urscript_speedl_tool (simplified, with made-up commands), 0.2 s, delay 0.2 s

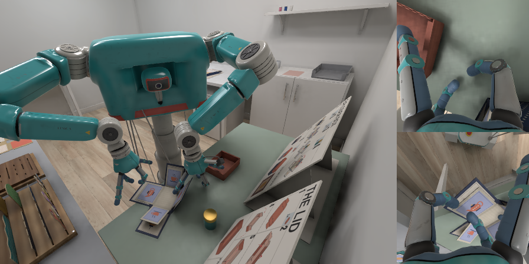R -243 471 452, 16 98 -6, 93 -17 -32, 22, tips 0 -17 111, 97 0 108, 0 18 111, -95 0 110. L -15 498 476, 17 98 8, 45 -1 -89, 22, tips 0 18 111, 92 0 113, 0 -18 111, -103 0 101. Base. Camera 508, -3 52 85, 100 5 0

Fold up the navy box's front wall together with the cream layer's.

right: speedl(in_tool([0.000, -0.024, 0.102, 0.00, 0.01, -0.04]), a=5)
right: rq_move(211)
right: set_thumb([0.000, 0.000, 0.000])
right: set_index([0.000, 0.000, 0.000])
right: set_middle([0.000, 0.000, 0.000])
right: set_ring([0.000, 0.000, 0.000])
left: speedl(in_tool([-0.002, 0.000, -0.002, 0.00, 0.00, 0.00]), a=5)
left: rq_move(210)
left: set_thumb([0.000, 0.000, 0.000])
left: set_index([0.000, 0.000, 0.000])
left: set_middle([0.000, 0.000, 0.000])
left: set_ring([0.014, 0.000, 0.014])
set_base([0.000, 0.000, 0.00])
